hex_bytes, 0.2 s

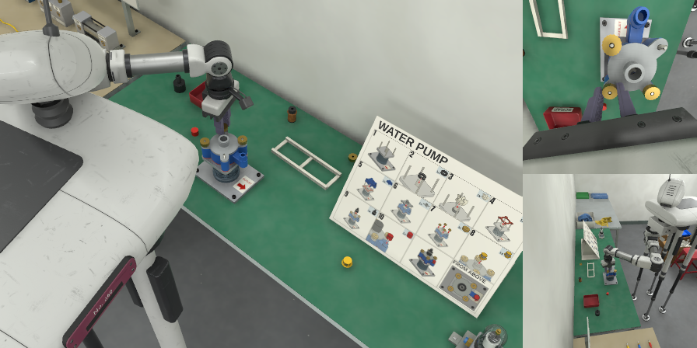R -109 1105 1043, -1 100 -1, -44 -1 -90, 23. Base. Camera 1250, -1 78 62, 100 1 0

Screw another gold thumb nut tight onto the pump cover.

8008008008027F7BC5DD1800800800
